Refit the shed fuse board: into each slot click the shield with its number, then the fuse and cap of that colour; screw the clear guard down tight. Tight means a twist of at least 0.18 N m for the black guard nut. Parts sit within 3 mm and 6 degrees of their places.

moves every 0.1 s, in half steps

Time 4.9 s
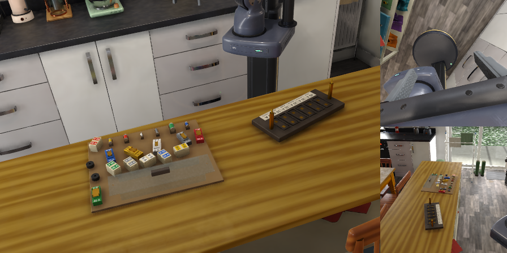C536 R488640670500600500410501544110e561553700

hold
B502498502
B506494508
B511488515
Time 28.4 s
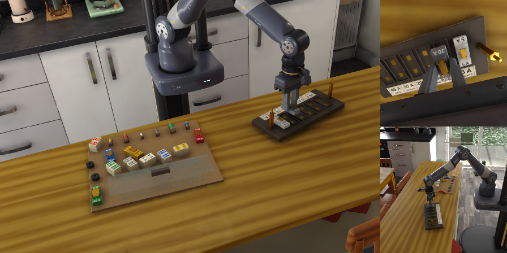C536 R569689529500600500416500446025e519582577

R497510501
hold
hold
hold
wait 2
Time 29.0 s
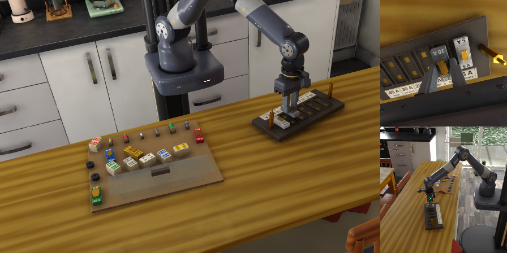C536 R569690529500600500416500446025e520583577

R494496501
hold
hold
hold
R496510502
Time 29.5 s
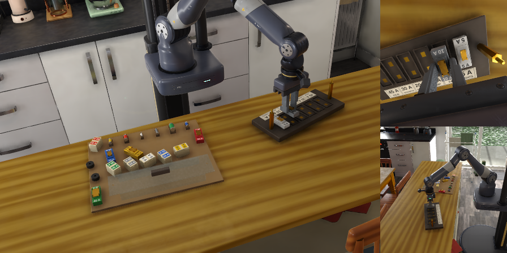C536 R569690529500600500416500446025e519583577

R496522502500498500500
R497524501
R497520501
R497514501
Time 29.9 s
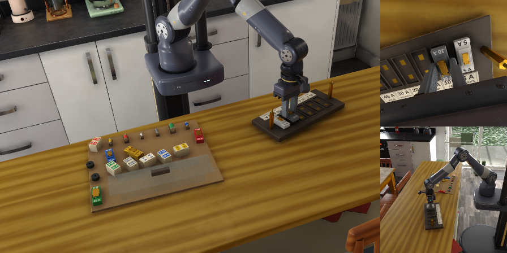C536 R569695529500600500417500445025e521585575

R499510502
R498508503
R496506502
hold
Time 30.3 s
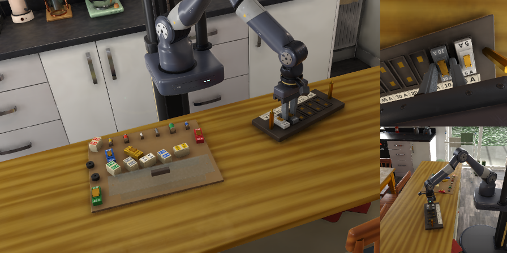C536 R569697529500600500417500445025e521586575

hold
R497512501
R497522501
R497528501
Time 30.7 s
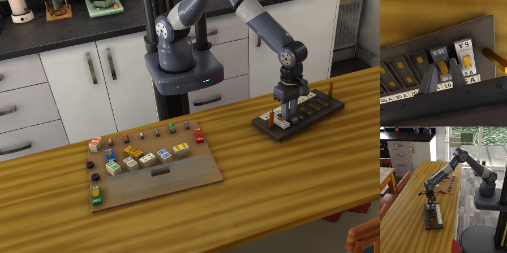C536 R569697529500600500417500445025e522586575

R498532503
hold
R496530502
R496520502
R496510502
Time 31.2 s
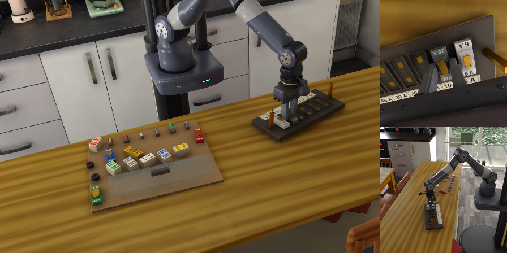C536 R569697529500600500417500445025e522586575

R496502502
R498496503
R498494503
hold
